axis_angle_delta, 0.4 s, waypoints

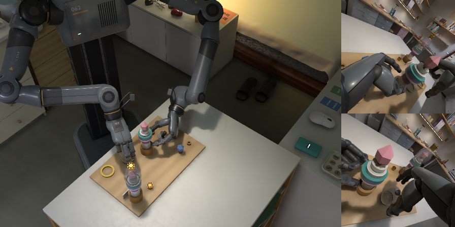R 526 -71 90, 0 0 -100, 100 -8 0, 81, tips 17 -4 124, 28 92 125, 6 95 125, -13 40 67. L 523 40 76, -5 -94 -34, -98 -1 19, 22, tips 17 -20 123, 26 -72 125, 6 -44 75, -13 -40 66. Camera 1371 -289 1279, -59 28 -76, 45 89 -1

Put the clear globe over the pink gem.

right position: -0.1 0.0 -2.5; rotation: 0.91 0.41 -0.03 0.1; gripper: 6.4; thumb: 0.0 1.4 0.1; index: -0.1 -0.7 0.0; middle: 0.0 -0.7 0.0; ring: 0.0 0.0 -0.1
left position: -0.1 -1.6 0.0; gripper: 2.6; thumb: 0.0 0.3 0.0; index: 0.0 -0.3 0.0; middle: 0.0 0.0 0.1; ring: 0.0 0.0 0.1
